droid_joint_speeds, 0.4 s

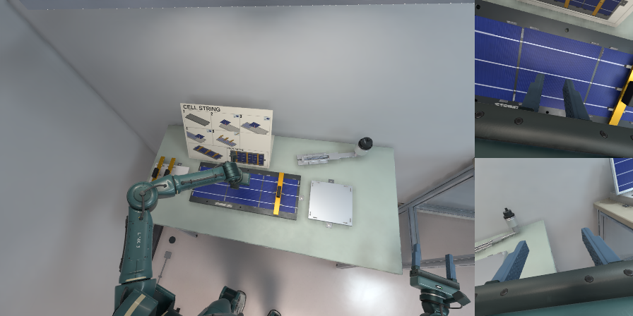R joints -1 59 -7 89 -31 2 -88, 571 -477 159, 99 9 -13, 8 -100 -4, 82. L joints 96 35 -119 80 88 -60 61, 572 231 92, 20 4 -98, 23 -97 0, 30. Torso joints 484. Base. Camera 285 -49 1070, 35 31 -88, 43 -89 -14

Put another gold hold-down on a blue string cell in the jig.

[0.00, 0.01, 0.00, 0.01, 0.00, -0.01, 0.01, 0.25, 0.10, 0.57, -0.11, 0.19, -0.01, 0.08, -0.40, 0.73, -0.003, 0.000, 0.000, 0.000]
